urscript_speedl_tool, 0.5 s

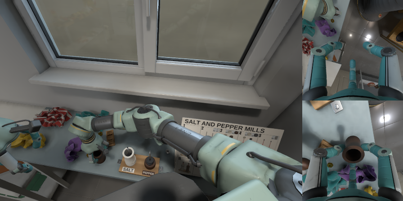R -271 687 312, 0 100 0, -87 0 -49, 45, tips 0 -29 146, 28 16 146, -27 16 146. L -346 371 157, 0 100 1, 70 0 -71, 60, tips 0 38 147, 33 -19 147, -33 -19 146. Base. Head -21 44. Camera 751, 0 70 72, 100 0 0

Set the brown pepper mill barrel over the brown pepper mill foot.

speedl(in_tool([0.020, -0.023, -0.151, 0.01, -0.01, -0.02]), a=5) # right
rq_move(200) # right
set_thumb([0.000, 0.000, 0.000]) # right
set_index([0.000, 0.000, 0.000]) # right
set_middle([0.000, 0.000, 0.000]) # right
speedl(in_tool([0.000, 0.000, 0.000, 0.00, 0.00, 0.00]), a=5) # left
rq_move(148) # left
set_thumb([0.000, 0.000, 0.000]) # left
set_index([0.000, 0.000, 0.000]) # left
set_middle([0.000, 0.000, 0.000]) # left
set_base([0.000, 0.000, 0.000])
set_head([0.00, 0.00])
